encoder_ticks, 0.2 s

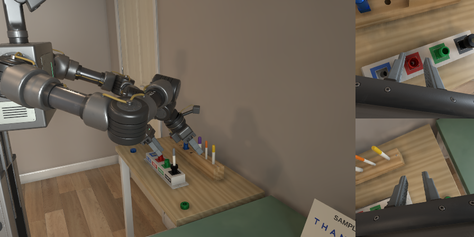R joints 70 36 -68 101 -80 -43 -41, 635 -236 173, 58 3 -82, 5 -100 0, 29. L joints 68 11 -89 100 -71 -54 -33, 540 2 81, 55 -19 -81, -33 -94 0, 36. Torso joints 785. Base. Camera 325 -1184 582, 23 93 -28, 97 -25 -2
2844,2458,1274,3198,1137,1555,1587,29,2821,2171,1032,3188,1246,1431,1674,36,785,0,0,2048

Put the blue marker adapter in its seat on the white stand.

2844,2457,1274,3197,1136,1555,1587,29,2845,2196,1051,3187,1242,1466,1654,36,785,0,0,2048
